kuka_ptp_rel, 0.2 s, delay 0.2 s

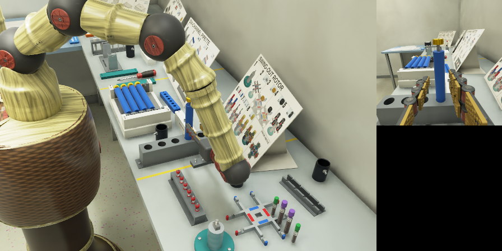R joints 38 55 33 68 52 97 19, 523 -107 168, -1 99 -14, 100 1 0, 41. Torso joints 338. Base. Camera 121 -1006 886, 31 75 -59, 93 -36 3

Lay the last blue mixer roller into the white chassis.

PTP_REL {A1 -0.97, A2 -0.73, A3 0.71, A4 1.09, A5 0.80, A6 -0.99, A7 -0.60}
